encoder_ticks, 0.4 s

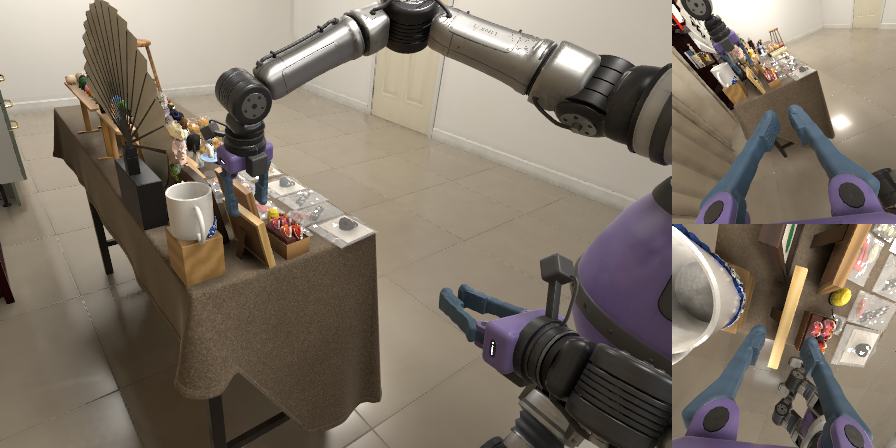R joints -48 116 21 75 103 -72 -95, 451 -641 133, -9 -21 -97, -99 -8 11, 45. L joints 58 10 -79 91 114 -31 118, 383 -205 162, -20 -95 -23, -97 22 -7, 13. Torso joints 180. Camera 789 49 511, -55 -68 -48, -80 60 5
1499,3365,2290,2904,3217,1232,964,45,2706,2166,1151,3079,3345,1693,3393,13,180

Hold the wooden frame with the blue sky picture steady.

1454,3366,2294,2895,3220,1270,966,28,2706,2167,1151,3080,3345,1694,3393,13,180
